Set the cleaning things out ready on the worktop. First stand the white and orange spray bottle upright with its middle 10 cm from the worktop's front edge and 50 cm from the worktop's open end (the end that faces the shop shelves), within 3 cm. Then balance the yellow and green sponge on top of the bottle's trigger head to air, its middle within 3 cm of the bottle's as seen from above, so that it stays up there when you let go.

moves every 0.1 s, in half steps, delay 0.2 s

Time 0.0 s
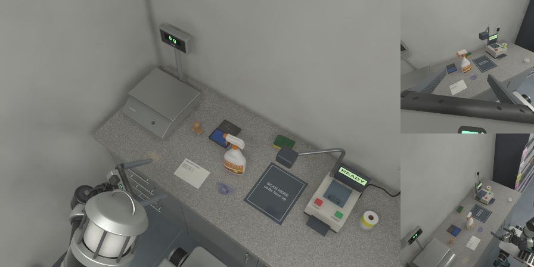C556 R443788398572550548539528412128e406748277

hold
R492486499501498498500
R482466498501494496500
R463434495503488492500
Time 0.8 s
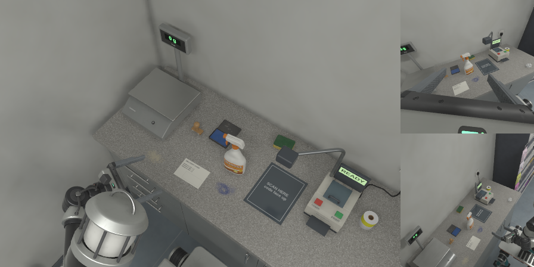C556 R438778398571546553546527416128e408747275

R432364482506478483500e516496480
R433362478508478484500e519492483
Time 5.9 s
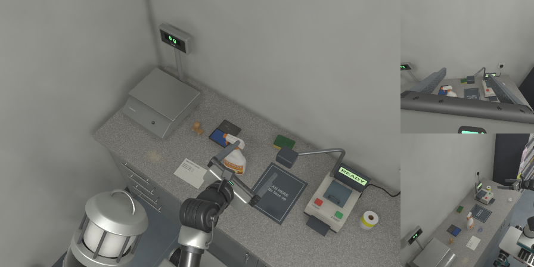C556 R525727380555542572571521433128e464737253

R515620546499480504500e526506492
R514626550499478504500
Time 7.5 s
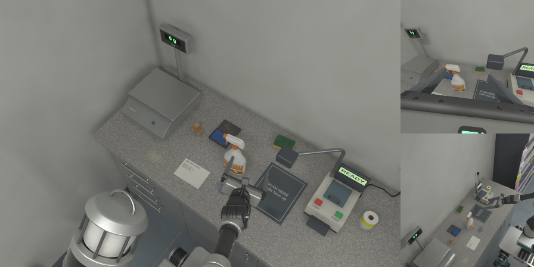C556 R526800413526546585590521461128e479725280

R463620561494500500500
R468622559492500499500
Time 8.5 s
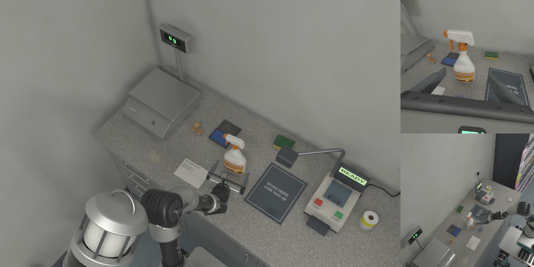C556 R513848435529555578590512458128e455735350

R483550513489508490500
R489532507
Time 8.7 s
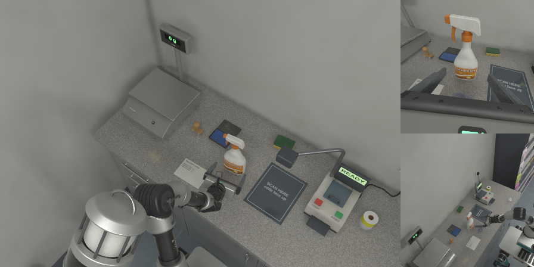C556 R511856438533557575589507455128e448741358

hold
R497508501498502499500
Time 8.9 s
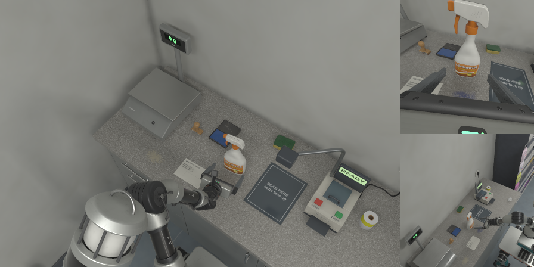C556 R509861439537558572588502453128e442746362

hold
hold
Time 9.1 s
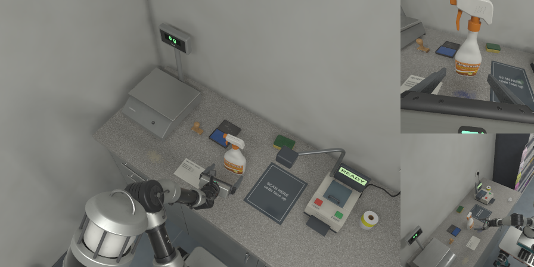C556 R508863440538559571588500452128e440748363

hold
R510508519500498500500
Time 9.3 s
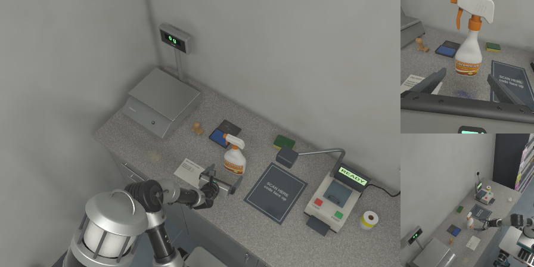C556 R508863440539559571588500452128e439748363

R520516539
R533526561
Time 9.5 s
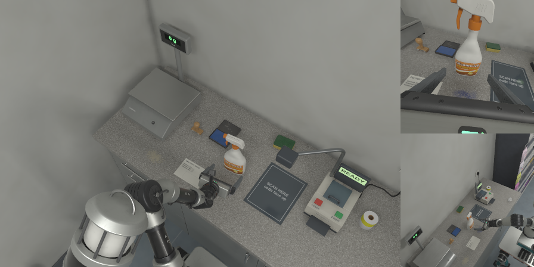C556 R508863440539559571587500452128e439748363

R539534574500498500500
R540536576
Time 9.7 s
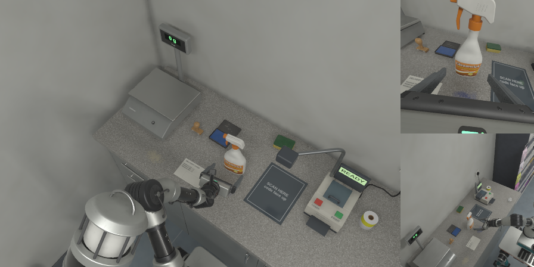C556 R509864442539559571588500452128e440749365

R539536574500498500500
R533530563
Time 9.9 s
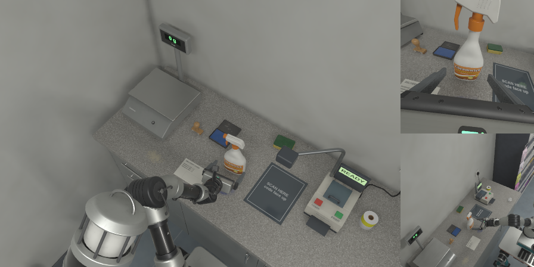C556 R513867449538559571588500453128e444755371

R527524548
R518516532
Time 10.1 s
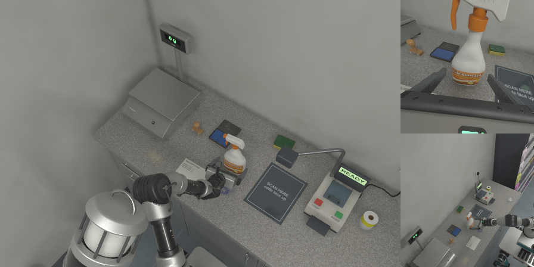C556 R515870454538559571588500453128e445757373

R510508519
hold
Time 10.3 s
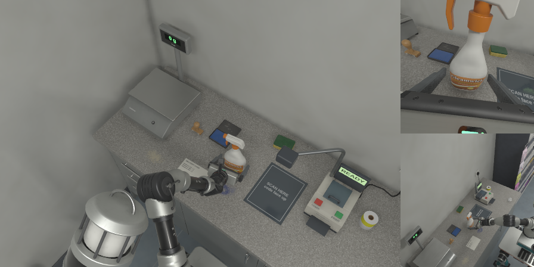C556 R518872459538559571588500453128e448761377

hold
R499500502
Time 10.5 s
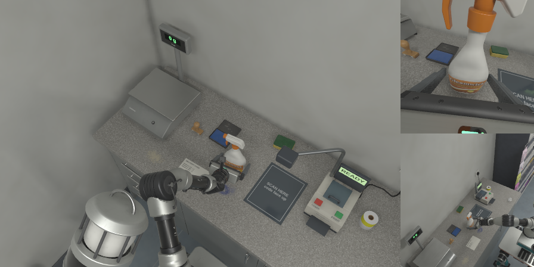C556 R519873460538559571588500453128e448761377

R499500502500500500465
hold
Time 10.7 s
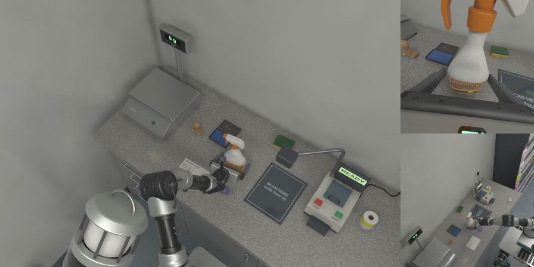C556 R519873461538559571588500453128e448762377

R500500500
hold
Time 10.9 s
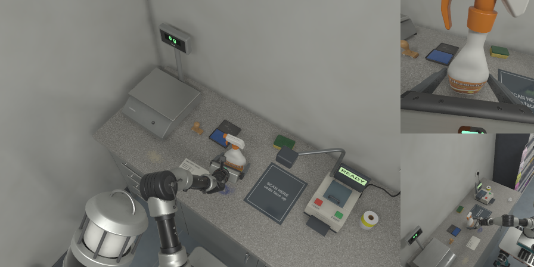C556 R519873461538559571588500453114e448762377

R500496500
R498480493
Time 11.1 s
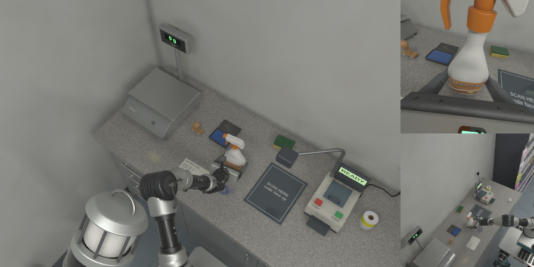C556 R519873461538559571588500453103e448762377

R495460485
R490438469
R484430456
